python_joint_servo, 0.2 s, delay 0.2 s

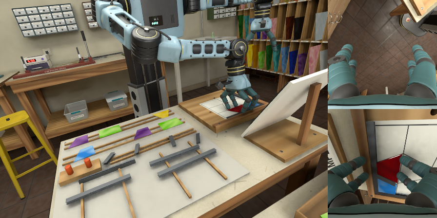R joints 61 5 -86 70 51 -80 -98, 497 21 879, 18 -5 -98, -95 24 -18, 59, tips 19 -37 119, 19 39 120, -19 37 119, -19 -37 119. L joints 90 81 -95 120 -92 86 -111, 396 337 1040, 0 0 -100, -86 -51 0, 112, tips 19 66 131, 19 -66 131, -19 -66 131, -19 66 131. Torso joints 797. Base. Camera 818 -554 1211, -74 52 -43, 62 77 -13
right.servo_j([1.061, 0.094, -1.495, 1.230, 0.896, -1.397, -1.708])
right.gripper.move(0.059)
right.move_thumb(0.019, -0.037, 0.119)
right.move_index(0.019, 0.039, 0.120)
right.move_middle(-0.019, 0.037, 0.119)
right.move_ring(-0.019, -0.037, 0.119)
left.servo_j([1.579, 1.418, -1.656, 2.093, -1.610, 1.505, -1.935])
left.gripper.move(0.112)
left.move_thumb(0.019, 0.066, 0.131)
left.move_index(0.019, -0.066, 0.131)
left.move_middle(-0.019, -0.066, 0.131)
left.move_ring(-0.019, 0.066, 0.131)
torso.move(0.797)
base.move(0.000, 0.000, 0.000)

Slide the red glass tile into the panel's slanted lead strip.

right.servo_j([1.061, 0.113, -1.497, 1.298, 0.885, -1.423, -1.667])
right.gripper.move(0.058)
right.move_thumb(0.019, -0.038, 0.118)
right.move_index(0.019, 0.037, 0.119)
right.move_ring(-0.019, -0.037, 0.118)
left.servo_j([1.579, 1.419, -1.656, 2.095, -1.610, 1.505, -1.934])
